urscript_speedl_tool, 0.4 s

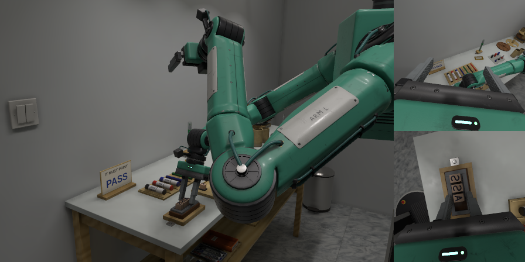R -30 477 961, -21 91 -35, -84 1 54, 32. L -16 42 913, -38 39 84, 92 6 39, 110. Camera 1377, 0 24 97, 100 -1 0

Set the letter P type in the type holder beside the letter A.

speedl(in_tool([0.008, -0.001, -0.023, 0.00, 0.00, 0.00]), a=5) # right
rq_move(180) # right
speedl(in_tool([0.000, 0.000, 0.000, 0.00, 0.00, 0.00]), a=5) # left
rq_move(0) # left
